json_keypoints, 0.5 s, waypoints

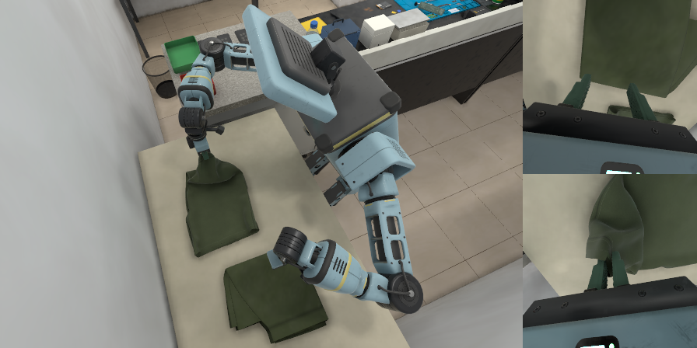R 517 -126 139, 1 7 -100, 0 100 7, 10. L 383 368 147, 0 -1 -100, 100 0 0, 60. Base. Camera 493 512 1041, -15 -46 -88, -93 36 -3
{"right": {"points": [515.5, -134.5, 259.1, 517.1, -141.1, 138.4, 517.1, -111.4, 140.4]}, "left": {"points": [383.4, 369.5, 267.1, 423.5, 367.8, 147.2, 343.5, 368.2, 147.1]}, "base": [0.0, 0.0, 0.000]}

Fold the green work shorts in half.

{"right": {"points": [512.9, -190.8, 206.1, 517.5, -192.4, 85.5, 517.7, -167.2, 87.8]}, "left": {"points": [383.0, 369.3, 267.0, 423.4, 367.9, 147.1, 343.4, 368.3, 146.9]}, "base": [-0.1, 0.0, 0.000]}
